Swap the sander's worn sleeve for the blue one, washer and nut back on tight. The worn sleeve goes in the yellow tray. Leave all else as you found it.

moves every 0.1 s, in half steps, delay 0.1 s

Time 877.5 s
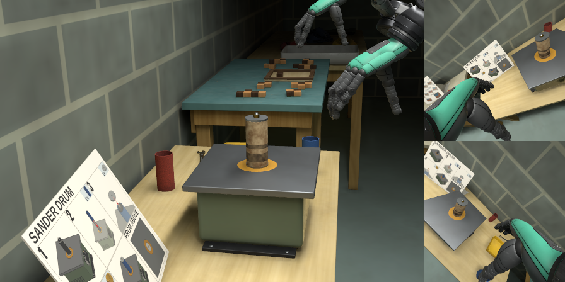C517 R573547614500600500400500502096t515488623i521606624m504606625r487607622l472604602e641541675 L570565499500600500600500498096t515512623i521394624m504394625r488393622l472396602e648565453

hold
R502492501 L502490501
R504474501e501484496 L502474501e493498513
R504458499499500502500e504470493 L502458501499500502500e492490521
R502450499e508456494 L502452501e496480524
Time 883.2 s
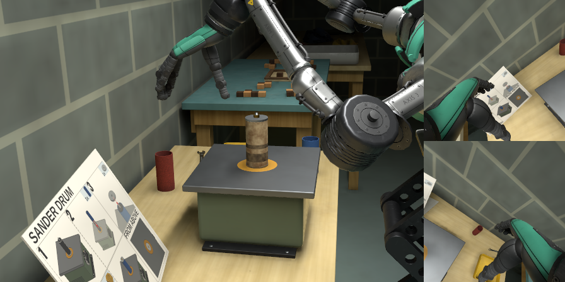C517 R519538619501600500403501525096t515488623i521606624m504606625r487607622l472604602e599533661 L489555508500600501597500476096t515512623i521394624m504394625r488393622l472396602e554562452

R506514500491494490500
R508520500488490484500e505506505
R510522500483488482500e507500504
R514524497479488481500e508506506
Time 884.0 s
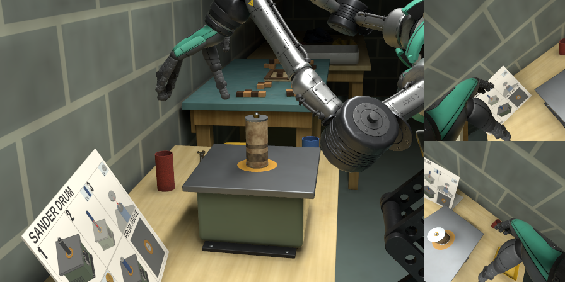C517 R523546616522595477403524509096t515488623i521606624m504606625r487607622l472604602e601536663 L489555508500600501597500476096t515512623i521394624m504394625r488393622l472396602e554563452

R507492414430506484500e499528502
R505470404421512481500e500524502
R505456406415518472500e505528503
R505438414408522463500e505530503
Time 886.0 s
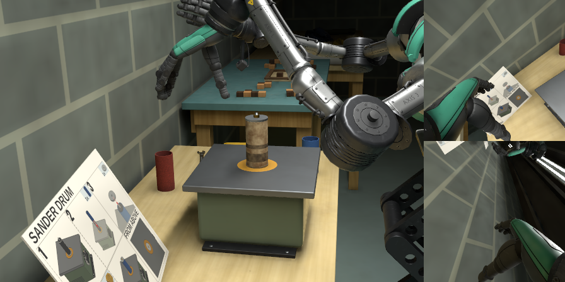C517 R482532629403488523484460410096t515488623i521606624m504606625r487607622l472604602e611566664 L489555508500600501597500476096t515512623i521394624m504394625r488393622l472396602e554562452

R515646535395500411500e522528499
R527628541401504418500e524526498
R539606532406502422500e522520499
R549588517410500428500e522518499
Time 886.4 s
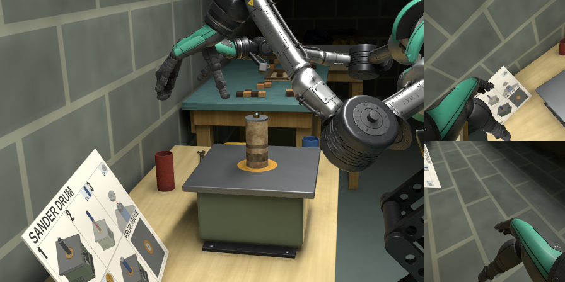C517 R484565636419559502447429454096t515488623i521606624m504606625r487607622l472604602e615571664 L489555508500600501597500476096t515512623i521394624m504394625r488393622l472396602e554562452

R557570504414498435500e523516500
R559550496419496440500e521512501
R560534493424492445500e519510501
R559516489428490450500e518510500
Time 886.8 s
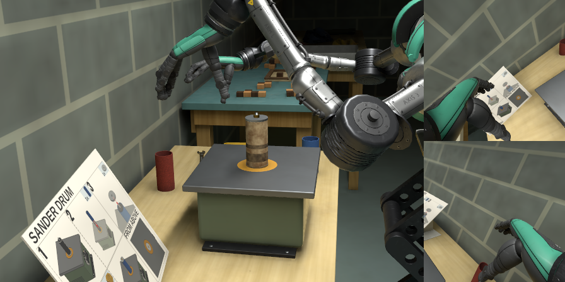C517 R496582636453577457417445493096t515488623i521606624m504606625r487607622l472604602e620575664 L489555508500600501597500476096t515512623i521394624m504394625r488393622l472396602e554562452

R557504490433490455500e518510500
R555492490439490462500
R552486493444488467500
R547480497450488471500
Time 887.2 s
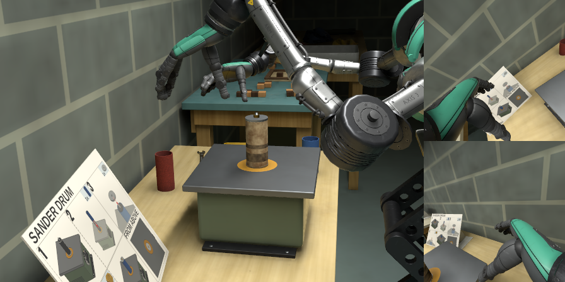C517 R508583632479558421404474506096t515488623i521606624m504606625r487607622l472604602e624577664 L489555508500600501597500476096t515512623i521394624m504394625r488393622l472396602e554562452

R541478500455488476500
R536476503462488481500
R532480502469490485500
R526480504475492490500
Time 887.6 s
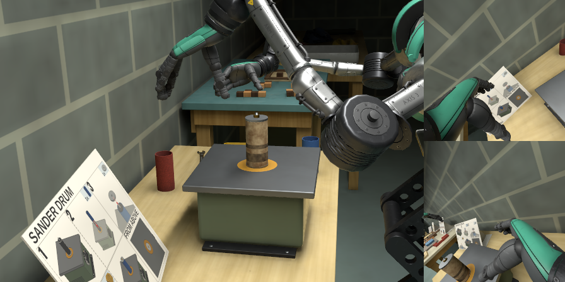C517 R518578632494532405400493504096t515488623i521606624m504606625r487607622l472604602e627578664 L489555508500600501597500476096t515512623i521394624m504394625r488393622l472396602e554562452

R519486503481494490500
R513488503486494493500
hold
R502498500
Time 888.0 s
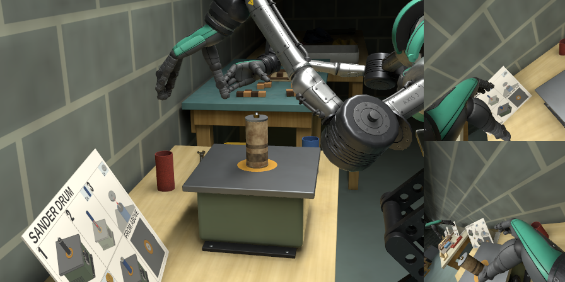C517 R522574632501518402400500499096t515488623i521606624m504606625r487607622l472604602e628578664 L489555508500600501597500476096t515512623i521394624m504394625r488393622l472396602e554562452

hold
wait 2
Li499500500m500510500r500504501
Li497500500m500534493r500524499l501512505
Li495500500m501555471r501558481l504543504
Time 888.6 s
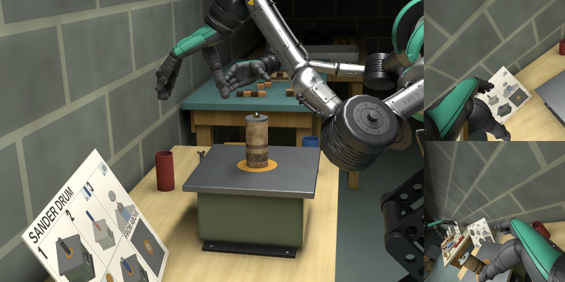C517 R522574632501517402400500499096t515488623i521606624m504606625r487607622l472604602e628578664 L489555508500600501597500476096t515512623i521394624m504399625r488395622l472396602e554562452

Li495500500m502550457r502560455l507563481
Lm502528461r503539449l506551456
Lr501512466l503524456
Lm501503492r501501488l500502475
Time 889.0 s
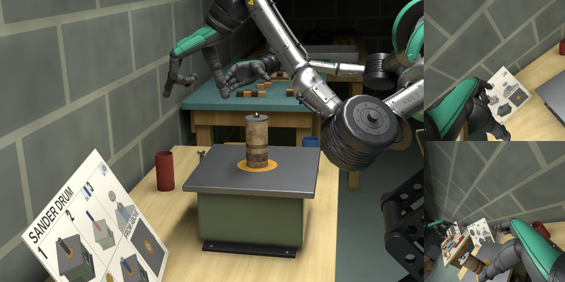C517 R522574632501517402400500499096t515488623i521606624m504606625r487607622l472604602e628578664 L489555508500600501597500476072t515512623i515395624m506456582r490460575l479462576e554562452

Lm500500494l500499494
Lt500499500i500504501m500500496r500499496l500499497
L504502507500504500500t500494502i500512502
L511506520500512500500t500488502i500517498r500500497
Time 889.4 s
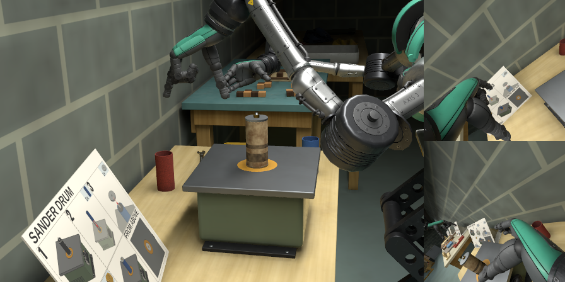C517 R522574632501517402400500499096t515488623i521606624m504606625r487607622l472604602e628578664 L489555508500600501597500476070t515511623i515397624m506456575r490460568l478461561e554562452

L522514538500522500500t500486500i500514495
L531522556500532500500t500489498i500511488
L535528567500538500500t500492494i501511485
L536528571500542500500t500491488i501511488
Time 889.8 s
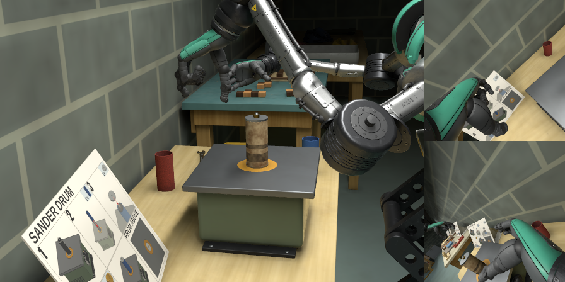C517 R522574632501518402400500499096t515488623i521606624m504606625r487607622l472604602e628578663 L494559517500600500591500460045t515496623i515417617m506457575r490460566l478461560e554564454

L538528571500542500500t500489485i501510494
L539528573502542500500t500489487i501509498
L539528573502542500500t501488493i501505500
L536528571500542500500t501490497i500505500
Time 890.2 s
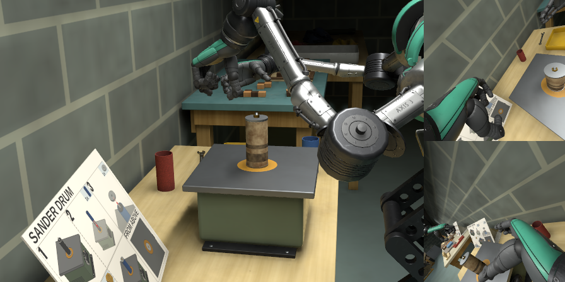C517 R522574632501518402400500499096t515488623i521606624m504606625r487607622l472604602e628578664 L502565531500600500576500435025t516483608i517430608m506457575r490460566l478461560e553569458

L538528571500540500500t501492499i500501500
L538528571500540500500t500496498i501507497m500500498r500500498l501500498
L538528571500542500500t500503500i500502500m500499500r500500499l501500500
L536528571500542500500t500499500m500500501
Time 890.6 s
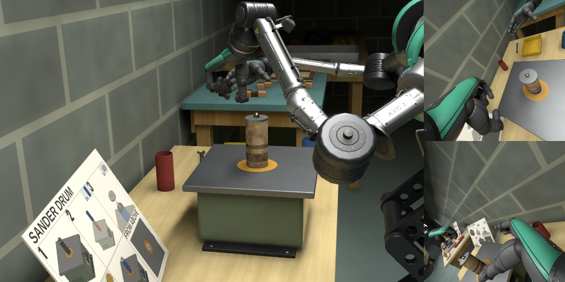C517 R522574632501518402400500499096t515488623i521606624m504606625r487607622l472604602e628578664 L510571547500600500551500414014t517475605i518435606m506456573r490460565l479461559e551573466

L536528571502542500500t501498501m500500501r500500501
L538528571502542500500
L538526571502540500500t501495498i501506497m500500499r500500499l500500499
L536526569500538500500t500501500i500500499r499500500
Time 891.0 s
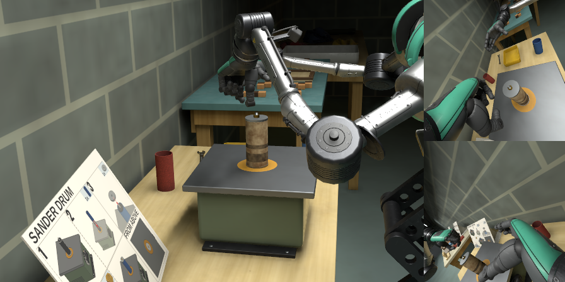C517 R522574632501518402400500499096t515488623i521606624m504606625r487607622l472604602e628578664 L517576560500600500527500404012t517473606i517434608m506457574r490460566l479461560e550576473

L529522557500532500500t500499500i500499500m499500500l500500499
L523516542500526500500t500501501m500500501r500500501l500500501
L512508524500540500500
L504504509500566500500
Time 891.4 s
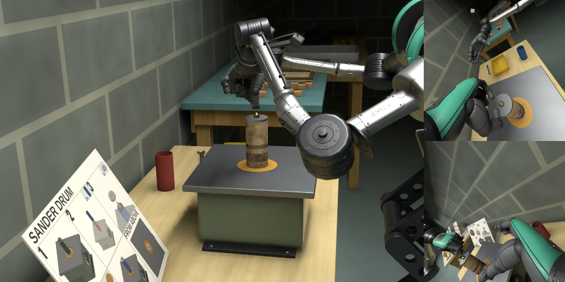C517 R522574632501517402400500499096t515488623i521606624m504606625r487607622l472604602e628578664 L522580571500600499505500400011t517472606i518434607m506457574r490460566l479461560e548577481

L500500502502586500500
L500500502501594498500
L501498504500596500500e479458555
L503498503500596500500e472434546
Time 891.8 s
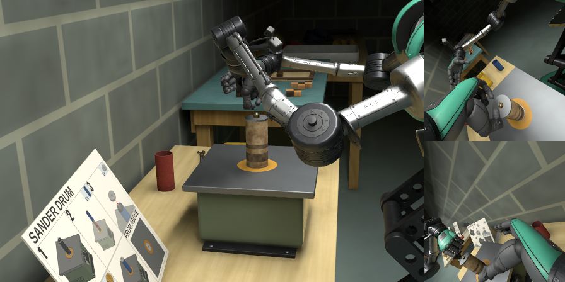C517 R522574632501518402400500499096t515488623i521606624m504606625r487607622l472604602e628578664 L523581572500600500442500419012t518472606i518434607m506457575r490460566l479461560e544571492

L502498501500594500500e473416540
L500500498500592500500e477410541
L500498498500566500500e486434536
L500500498500532500500
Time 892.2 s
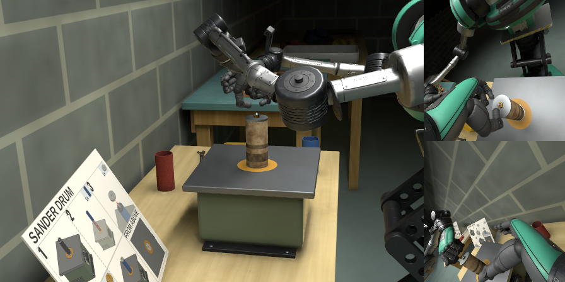C517 R522574632501518402400500499096t515488623i521606624m504606625r487607622l472604602e628578663 L523581572500600500407500463012t518472606i518434607m506457575r490460566l479461560e540558498

hold
L500500500
hold
L500502500500500500500
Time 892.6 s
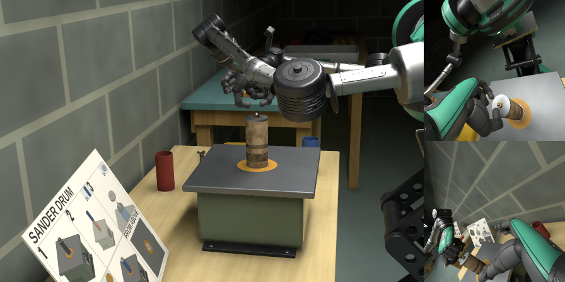C517 R522574632501518402400500499096t515488623i521606624m504606625r487607622l472604602e628578663 L523581572500600500405500469012t518472606i518434607m506457575r490460566l479461560e540555501

L504508501500504500500e500496498
L506516500500506500500e499496496
L506520500500506500500e499496494
L504522499e499500494
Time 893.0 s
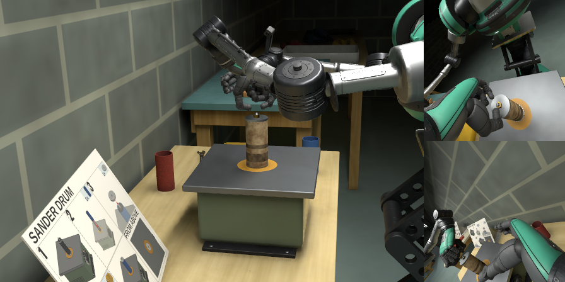C517 R522574632501518402400500499096t515488623i521606624m504606625r487607622l472604602e628578663 L524583572500600500404500472012t518472606i518434607m506457575r490460566l479461560e540554500

L502520500500502500500e499498494
L500516500e499496496
hold
hold
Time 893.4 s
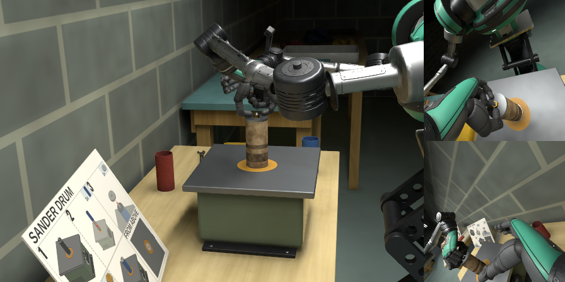C517 R522574632501517402400500499096t515488623i521606624m504606625r487607622l472604602e628578664 L524587572500600500404500473012t518472606i518434607m506457575r490460566l479461560e539554499

hold
Lt500496500i500503500
Lt500495500i500504500
Li500504500
Li501504500
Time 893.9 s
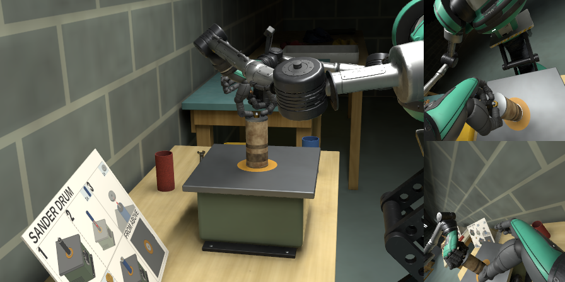C517 R522574632501517402400500499096t515488623i521606624m504606625r487607622l472604602e628578663 L524587572500600500404500473007t518468606i518437607m506457575r490460566l479461560e539554499

Li501505500
Lt500499500
Lt500498500i500505500
Lt500500499i500501499l500500499
Lt501491495i502509495m500500498r500500498l500500498
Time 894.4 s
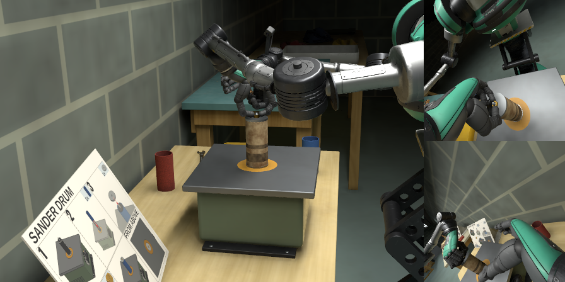C517 R522574632501517402400500499096t515488623i521606624m504606625r487607622l472604602e628578663 L524587572500600500404500473003t517467606i518442608m506457575r490460566l479461560e539554499

Lt503482489i504517488m500500497r500500497l501500497
L500500500500486500500t503477486i504521485m500500497
L500500498500448500500t503478486i504521485m500500497r500500497l501499497
L500502498500410500500t503477485i505522484m500500497r500500497
L499502496500390500500m500500497l500500498e511518394
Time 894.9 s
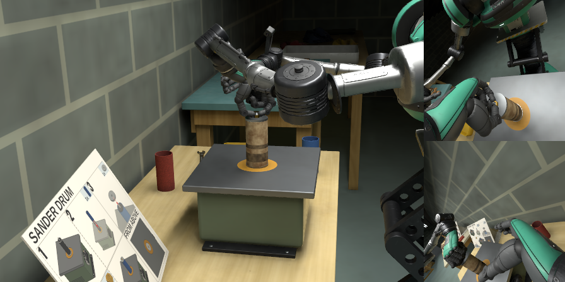C517 R522574632501517402400500499096t515488623i521606624m504606625r487607622l472604602e628578663 L524587572500600500412500452001t518465606i519442608m506457571r490460563l479460556e539555496

L499502496500384500500m500500497r500500497l500500498
L501502496500384500500t503477484m500500497l500500498
L501504496502386500500
L503504495502386500500m500500497r500499497l500499498
